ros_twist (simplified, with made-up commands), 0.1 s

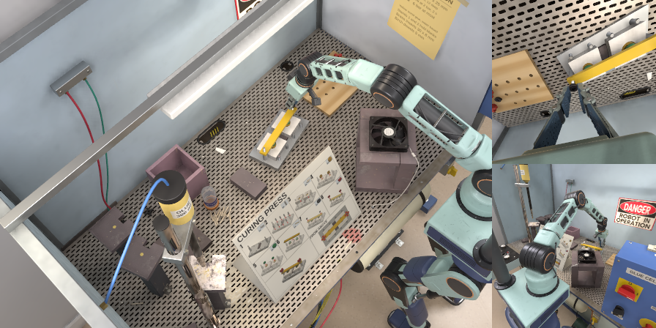R 731 42 117, 31 0 -95, -1 100 0, 18. Base. Camera -115 907 1746, 42 -30 -86, -70 -71 -9

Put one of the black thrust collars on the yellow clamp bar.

twist: {linear: {x: -0.001, y: -0.001, z: -0.052}, angular: {x: 0.00, y: 0.00, z: 0.00}}
gripper: {position: 0.000}
cmd_vel: {linear: {x: 0.000, y: 0.000}, angular: {z: 0.00}}
